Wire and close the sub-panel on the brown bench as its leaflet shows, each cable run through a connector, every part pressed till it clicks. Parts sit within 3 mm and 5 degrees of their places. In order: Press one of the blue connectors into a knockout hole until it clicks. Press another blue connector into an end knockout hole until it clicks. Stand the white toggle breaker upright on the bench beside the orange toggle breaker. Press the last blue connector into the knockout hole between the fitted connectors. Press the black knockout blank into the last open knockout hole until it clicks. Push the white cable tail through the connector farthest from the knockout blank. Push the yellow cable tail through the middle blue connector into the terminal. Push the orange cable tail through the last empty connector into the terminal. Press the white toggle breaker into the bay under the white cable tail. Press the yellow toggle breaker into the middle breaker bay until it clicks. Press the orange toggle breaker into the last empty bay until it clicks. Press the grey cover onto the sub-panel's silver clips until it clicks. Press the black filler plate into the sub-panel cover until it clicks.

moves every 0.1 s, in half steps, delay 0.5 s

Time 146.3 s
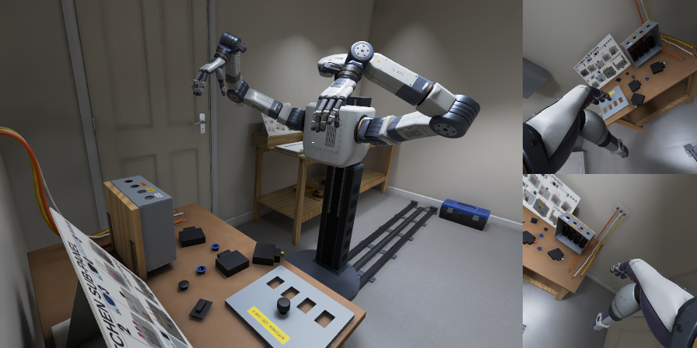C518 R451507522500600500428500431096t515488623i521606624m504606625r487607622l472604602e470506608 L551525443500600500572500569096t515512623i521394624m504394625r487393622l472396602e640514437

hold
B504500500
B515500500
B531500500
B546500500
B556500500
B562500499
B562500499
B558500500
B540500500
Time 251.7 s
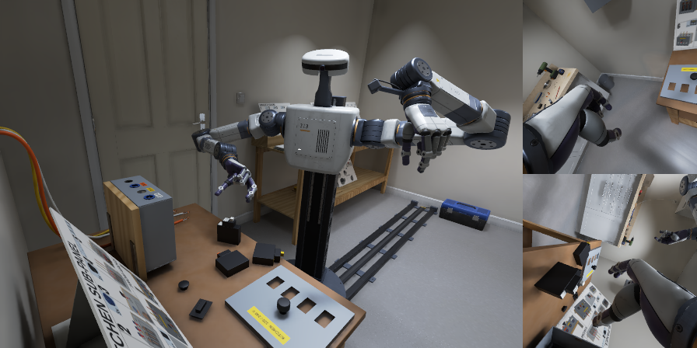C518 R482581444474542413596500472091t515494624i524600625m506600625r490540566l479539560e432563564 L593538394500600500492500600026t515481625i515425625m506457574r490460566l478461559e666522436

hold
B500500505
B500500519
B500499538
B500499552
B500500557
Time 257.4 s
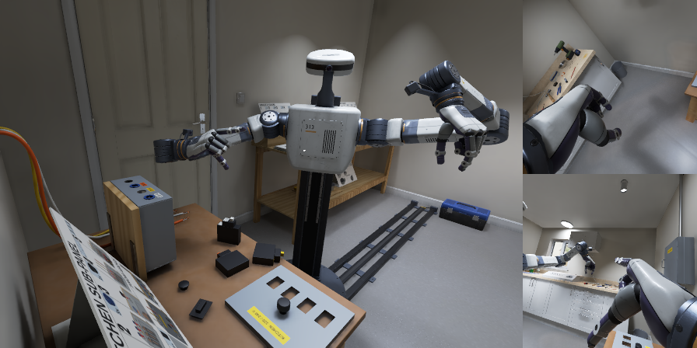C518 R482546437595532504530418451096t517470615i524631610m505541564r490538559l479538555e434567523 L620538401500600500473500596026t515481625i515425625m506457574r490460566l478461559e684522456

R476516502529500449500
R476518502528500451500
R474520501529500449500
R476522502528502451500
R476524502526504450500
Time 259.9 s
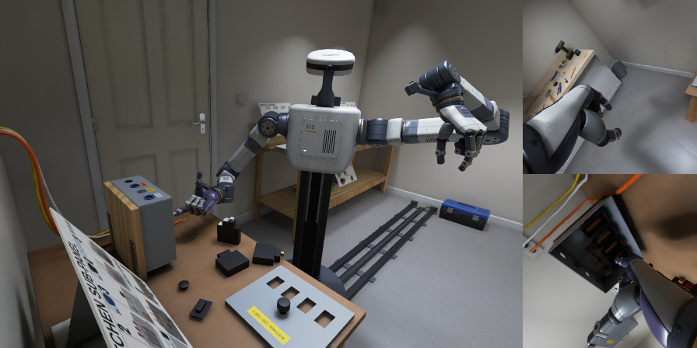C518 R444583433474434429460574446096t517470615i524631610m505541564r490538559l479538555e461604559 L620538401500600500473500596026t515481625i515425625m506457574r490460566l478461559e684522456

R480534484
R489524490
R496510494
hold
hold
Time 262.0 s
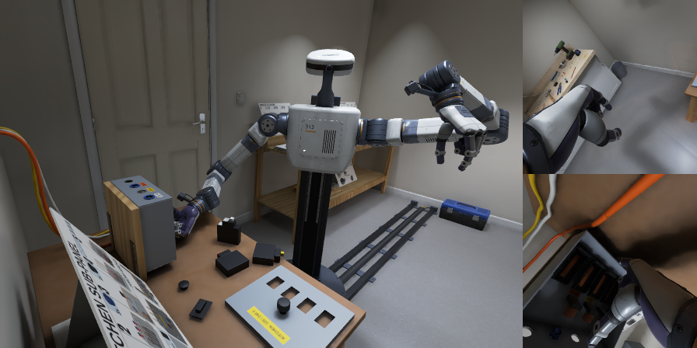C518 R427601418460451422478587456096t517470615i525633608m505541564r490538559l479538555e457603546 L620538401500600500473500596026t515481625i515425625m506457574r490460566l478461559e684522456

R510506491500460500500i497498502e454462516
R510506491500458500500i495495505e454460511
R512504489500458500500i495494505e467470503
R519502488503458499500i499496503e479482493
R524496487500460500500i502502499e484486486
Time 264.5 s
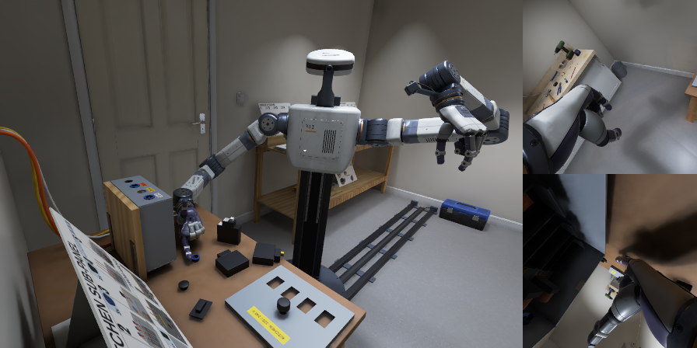C518 R453596413536449422522586454096t517470615i524632609m505541564r490538559l479538555e445591544 L620538401500600500473500596026t515481625i515425625m506457574r490460566l478461559e684522456

hold
hold
hold
Rt498518508i500483511m500499518r500501505l500501504
Rt498517508i500477514m500527554
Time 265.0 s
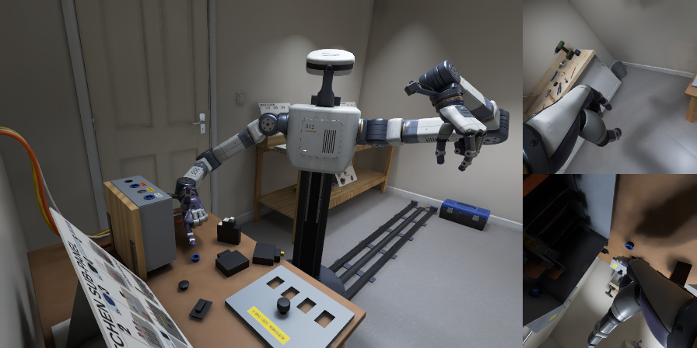C518 R455589415536449422522586454096t517470615i524632609m505541564r490538559l479538555e442586547 L620538401500600500473500596026t515481625i515425625m506457574r490460566l478461559e684522456

Rm501561557
Rr500501501
Ri499494502m501537508r500501501l500500501
Ri499496502m501516500
Ri500497502r500501501
Rr500501501
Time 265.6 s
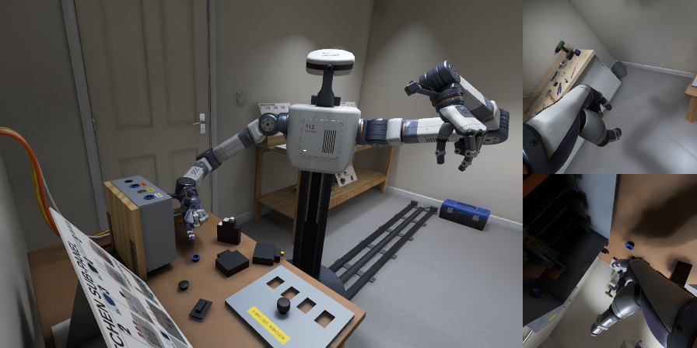C518 R455588415536449422522586454081t515485622i524614620m505549605r490538564l479539558e442586547 L620538401500600500473500596026t515481625i515425625m506457574r490460566l478461559e684522456

Rm500501500
R502500501502500501500t500506502i500492502m500494500
R506500502508498507500t500512502i500485501m500488500
R509498505517496517500t500512501i500486501m500489500
R514496509529492527500t500511500i500491500m500488500
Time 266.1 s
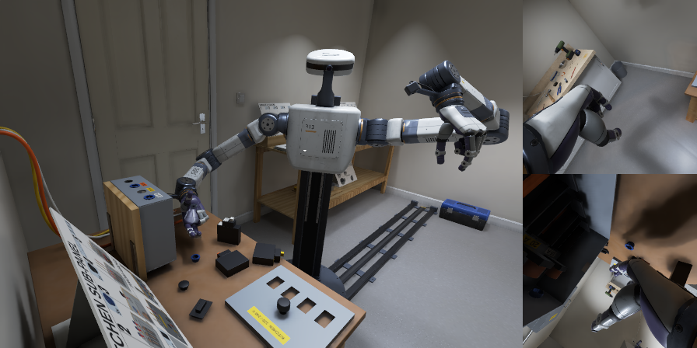C518 R455588415536449422522586454096t515487623i524606624m507606625r490540566l478539559e442586547 L620538401500600500473500596026t515481625i515425625m506457574r490460566l478461559e684522456

R517496512537490532500t500509500i500490500m500488500
R517498512540490536500t500511500i500490500m500488500
R515500512542492538500t500511500i500491500m500488500
R514502509542492536500t500509500m500495500
R513500507542492538500t500502500i500495500m500495500
R512502502542490536500t500507499i499493499m500494499r500500499
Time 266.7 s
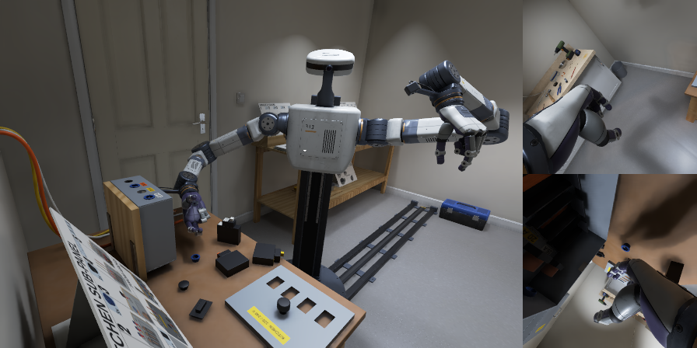C518 R458589416545466417511594468072t515503625i524589626m507591626r490540566l478539559e433567546 L620538401500600500473500596026t515481625i515425625m506457574r490460566l478461559e684522456

R513504500540490536500t500503500i500498500m500497500r499500500
R512506496540492536500t500505499i500498499m500497499
R511508493540492537500t499500500i500502500m500501500r500500501
R508510488542490538500
R505514485542490536500t500499500
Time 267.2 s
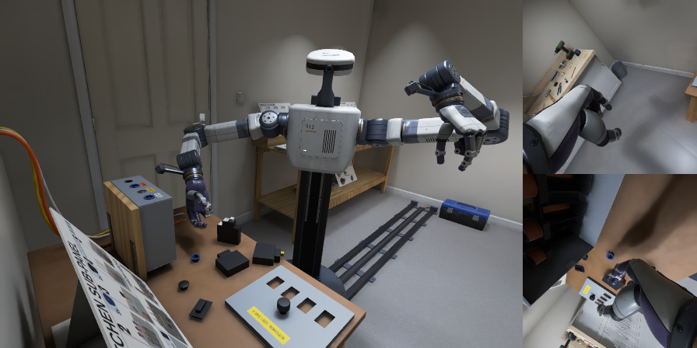C518 R462591419555513417480598503047t515514625i524576626m507577626r490540566l478539559e429557538 L620538401500600500473500596026t515481625i515425625m506457574r490460566l478461559e684522456

R503518480542490536500
R501520479542490536500
R500522477542490536500
R499526474542490536500
R497528471542490536500
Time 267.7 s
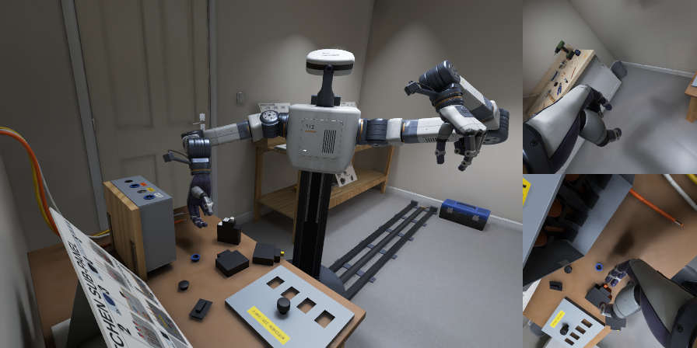C518 R463594418549557434450580532041t515518624i523575625m507575625r490540566l478539559e433559518 L620538401500600500473500596026t515481625i515425625m506457574r490460566l478461559e684522456

R497530471542490536500e559482406
R498532470542490536500e564470410
R495530471540490536500e568466416
R496524475532492528500e560464432
R495518483522496521500e546474453
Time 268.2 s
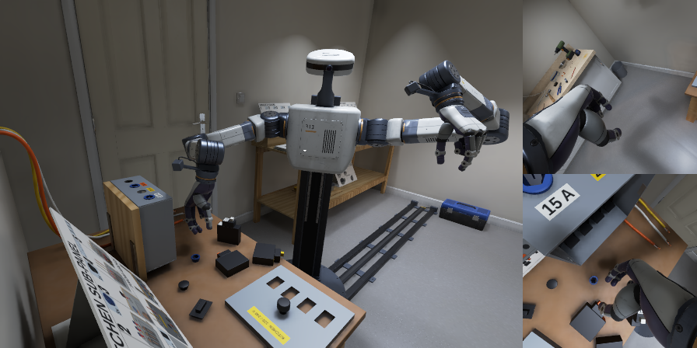C518 R461600414529589464426545550042t515518624i523575625m507575625r490540566l478539559e443558493 L620538401500600500473500596026t515481625i515425625m506457574r490460566l478461559e684522456

R496508492511498512500
hold
hold
hold
hold
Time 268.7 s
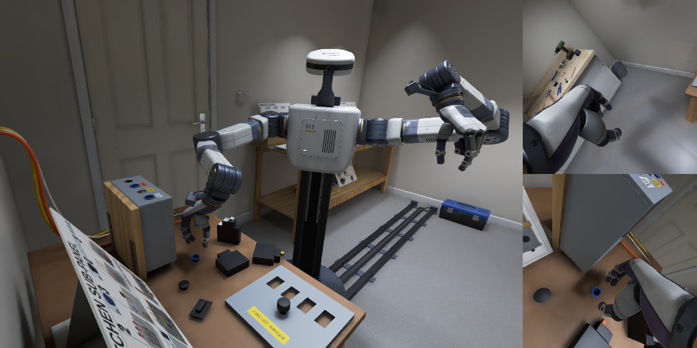C518 R459607408503600497415504552042t515518624i523575625m507575625r490540566l478539559e458550475 L620538401500600500473500596026t515481625i515425625m506457574r490460566l478461559e684522456

hold
R500512500
R497526501
R497536501
R498540499
R500536500
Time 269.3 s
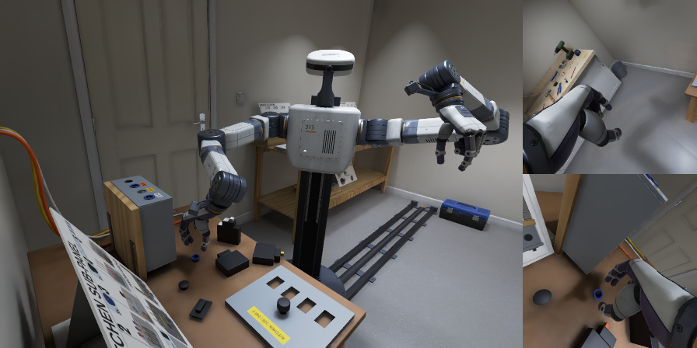C518 R458608408500600500415500552042t515518624i523575625m507575625r490540566l478539559e459550474 L620538401500600500473500596026t515481625i515425625m506457574r490460566l478461559e684522456

R502530501
R500522500
R500514500
R500508500
hold
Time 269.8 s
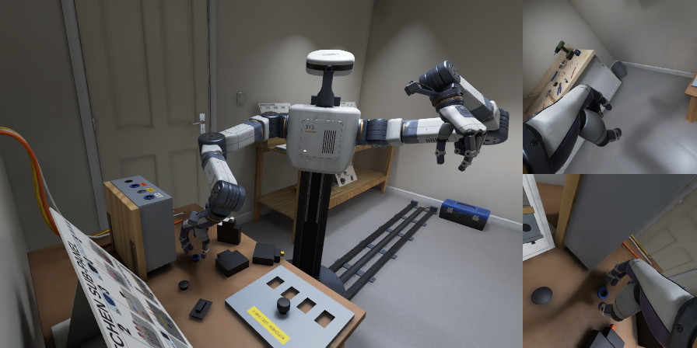C518 R458616408500600500415500552042t515518624i523575625m507575625r490540566l478539559e460554474 L620538401500600500473500596026t515481625i515425625m506457574r490460566l478461559e684522456

hold
R500498500t500505500i500495500m500495500
R500494500
Ri500495500m500495500
R500496500t500504500i500495500m500495500
Ri500495500m500495500
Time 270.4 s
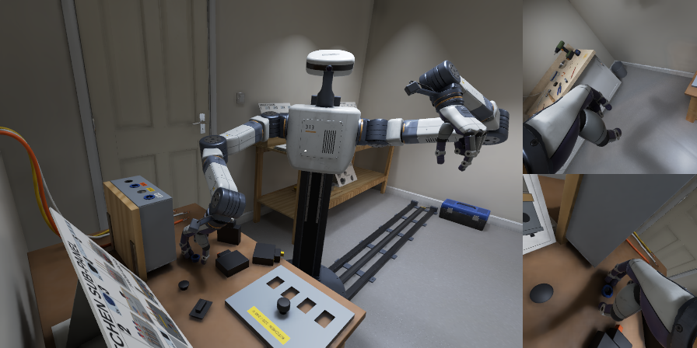C518 R458619408499600499415500552042t515518624i523576625m507575625r490540566l478539559e461556474 L620538401500600500473500596026t515481625i515425625m506457574r490460566l478461559e684522456

Rt500503500i500495500m500495500
Rt500504500i500495500m500495500
Ri500495500m500495500
Rt500499500i500497500m500498500
Rt500504499i500498499m500499499r500500499
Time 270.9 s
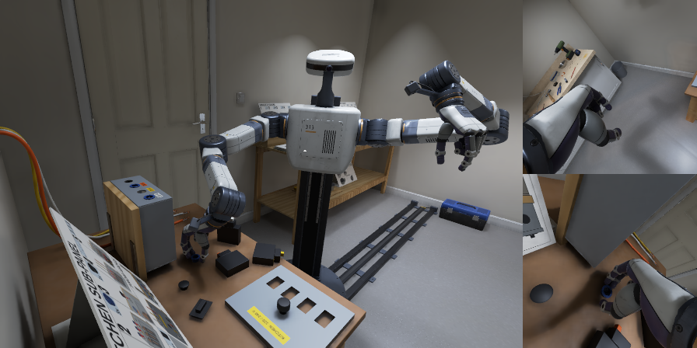C518 R458618408500600499415500552027t515525624i523567625m507567625r490540566l478539559e461555474 L620538401500600500473500596026t515481625i515425625m506457574r490460566l478461559e684522456

Rt500507499r500500497l501501498
Rt501508498i500498499m500498499
Ri499497499r500500497l501501497
Rt501506499i499496499m500496499r500500497
Rr500500497l500500498
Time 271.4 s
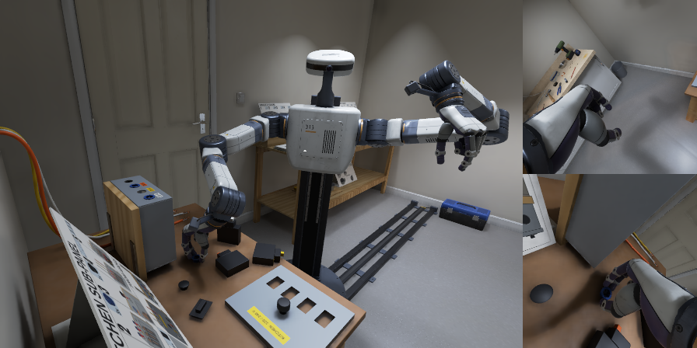C518 R458618408500600499415500552022t515525624i524563626m507563625r490540566l478539559e460555474 L620538401500600500473500596026t515481625i515425625m506457574r490460566l478461559e684522456

Rl500500498
hold
Rm499497499r500501498l500501498
hold
hold
